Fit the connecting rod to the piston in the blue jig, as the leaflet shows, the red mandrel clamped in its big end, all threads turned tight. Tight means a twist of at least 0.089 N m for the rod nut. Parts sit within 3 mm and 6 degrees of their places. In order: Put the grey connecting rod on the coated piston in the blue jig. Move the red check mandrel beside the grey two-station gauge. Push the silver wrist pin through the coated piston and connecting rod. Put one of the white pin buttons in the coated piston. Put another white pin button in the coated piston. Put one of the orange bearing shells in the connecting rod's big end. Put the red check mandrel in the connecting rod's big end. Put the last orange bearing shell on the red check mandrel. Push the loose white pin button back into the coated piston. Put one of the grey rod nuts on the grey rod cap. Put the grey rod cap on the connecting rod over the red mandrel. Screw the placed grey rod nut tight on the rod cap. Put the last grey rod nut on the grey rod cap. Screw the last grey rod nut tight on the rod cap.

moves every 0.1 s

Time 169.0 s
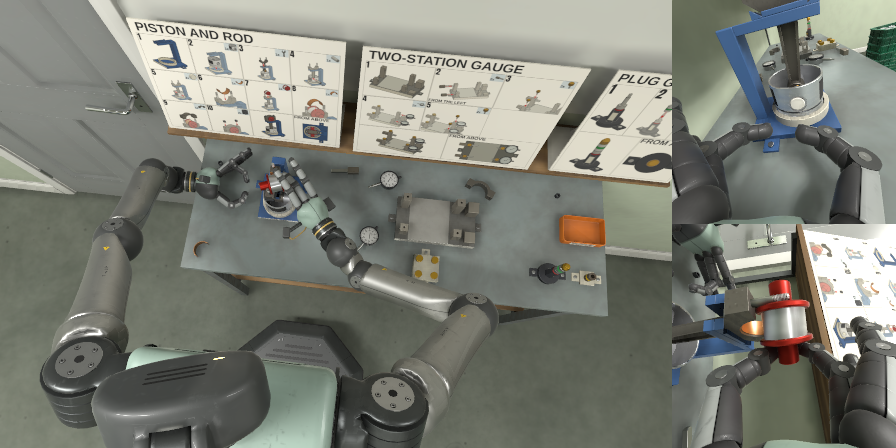C574 R473778352440497580506400500011t500488641i523578645m500516646r477577645e576747263 L442814362598518495490529405022t500521629i523397629m500481631r477401632e387742304

hold
R491505492500498499500
R490507493500497499500
R490508493499496499500
R490509492499496499500
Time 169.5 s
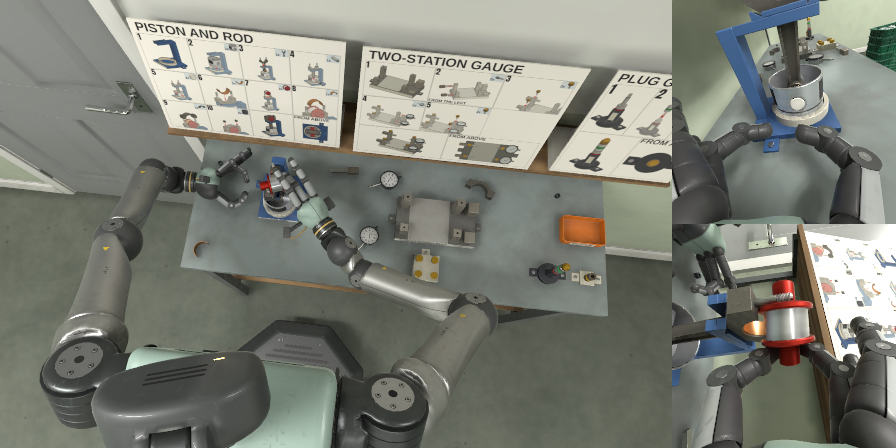C574 R473779353439497579505400500009t500489641i523578645m500516646r477577645e575747263 L442814362598518495490529405022t500521629i523397629m500481631r477401632e387742304

R490509491
R490510490500497498500
R490512490
R490515489
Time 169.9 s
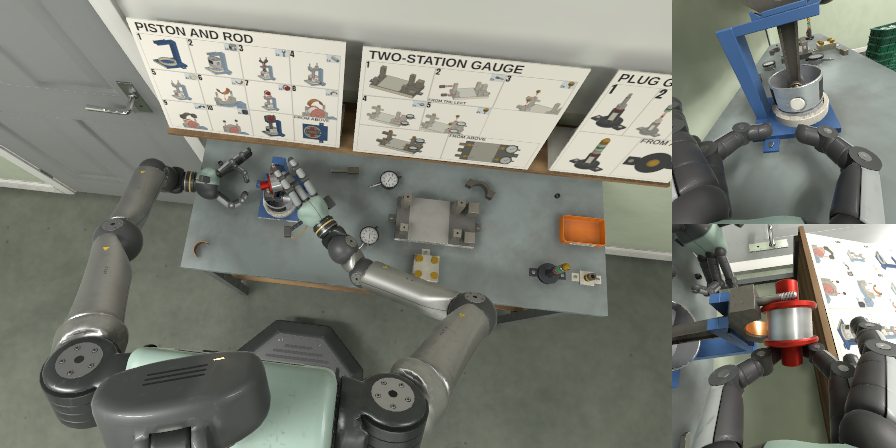C574 R473779354438496578506400500006t500492640i523578645m500516646r477577645e575747264 L442814362598518495490529405022t500521629i523397629m500481631r477401632e387742304

R490516488t500512494m500463478
R490516487
R489513486499497498500m500466480
hold
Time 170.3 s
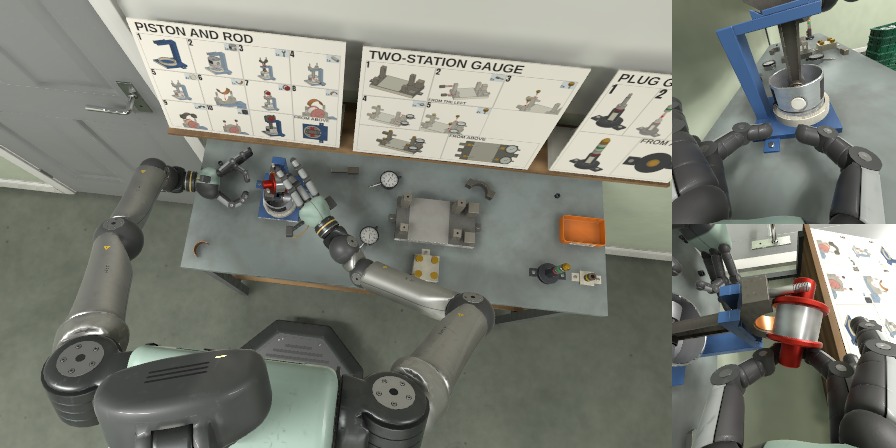C574 R474783354438496578506400500000t500495639i523578645m500509643r477577645e574749263 L443815362598518495490528405022t500521629i523397629m500481631r477401632e387742304

Rt500512494m500469482
hold
Rt500512494
Rt500512494
Rt500511495m500471484
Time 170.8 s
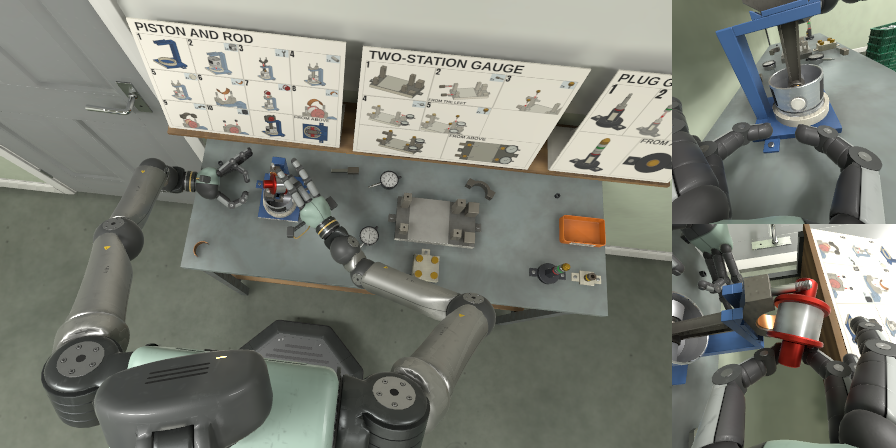C574 R474783354438496578506400501000t500495639i523578645m500508643r477577645e574748263 L443814362598518495490528405022t500521629i523397629m500481631r477401632e387742304

Rt500510495m500472484 Lt500501501m500499501r500496496
Lt500509508m500491508
Rt500511495 Lt500526517m500473516
Lt500541517m500458516r500497498
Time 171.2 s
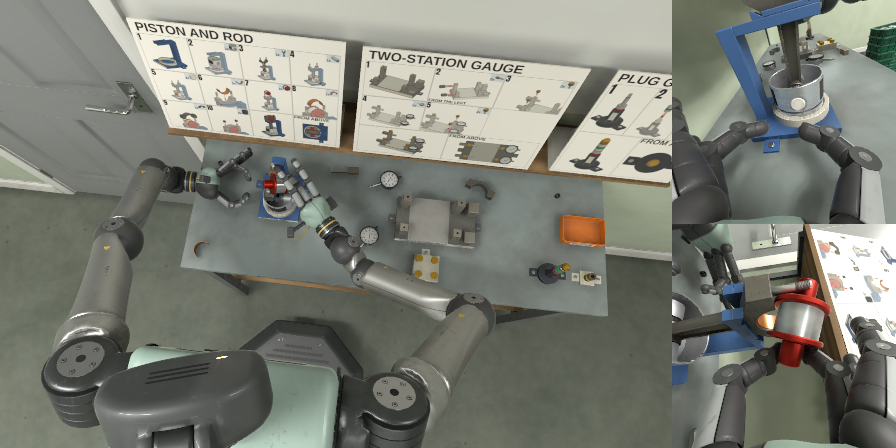C574 R474783354438497578506400501000t500495640i523578645m500508643r477577645e574748263 L443814362598518495490528405039t500528637i523397629m500472639r477401632e387742304

Lt500544509m500455508
Rt500511494m500471484 Lt500533501r500496496
Lt500520497m500484498r500498498
hold
